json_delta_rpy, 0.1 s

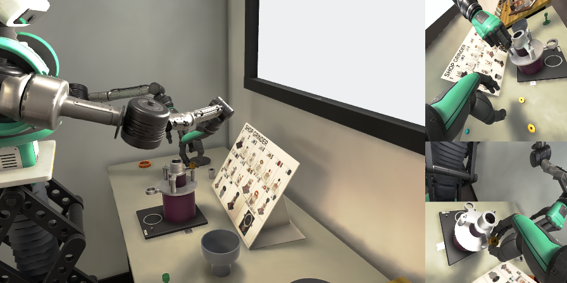R 479 0 197, 1 1 -100, -65 76 0, 18, tips 16 29 124, 23 61 125, 5 62 125, -10 43 56, -22 42 51. L 482 210 201, 0 -1 -100, -50 87 -1, 47, tips 15 -15 124, 24 -78 125, 6 -78 125, -10 -40 66, -21 -39 60. Base. Camera 172 -972 651, 34 87 -35, 93 -37 -2

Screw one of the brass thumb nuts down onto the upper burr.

{"right": {"rotation": {"roll": 0.0, "pitch": 0.0, "yaw": -1.4}, "grip": 0.03}, "left": {"grip": 0.50}}
